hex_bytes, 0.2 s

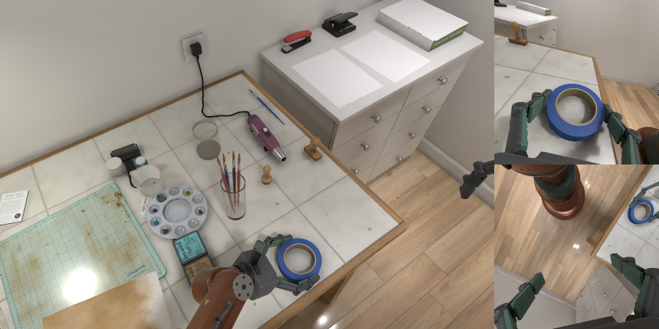R 479 560 330, 0 100 0, -98 0 20, 138. L 119 837 325, 76 50 41, 48 0 -88, 110. Camera 1617, -2 80 60, 100 2 0

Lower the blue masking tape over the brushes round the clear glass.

800800800800800800001800800800800800800459
